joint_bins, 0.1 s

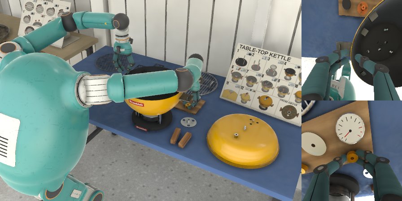R joints 91 69 -75 66 -82 84 -58, 568 -386 29, -14 4 -99, -25 -97 0, 20, tips 0 -19 146, 12 18 146, -12 17 147. L joints 124 22 -66 87 -80 99 5, 403 -121 234, 0 -1 -100, 2 -100 1, 14, tips 0 16 145, 12 -15 146, -12 -15 146. Torso joints 404. Base. Camera -687 -912 987, 71 42 -57, 51 -86 -1

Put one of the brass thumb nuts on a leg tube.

131 130 129 129 129 132 128 10 128 128 128 128 128 128 128 128 128 128 128 128 128 128 128 128 29 128 128 128 128 128 128 128 128 128 128 128 128 128
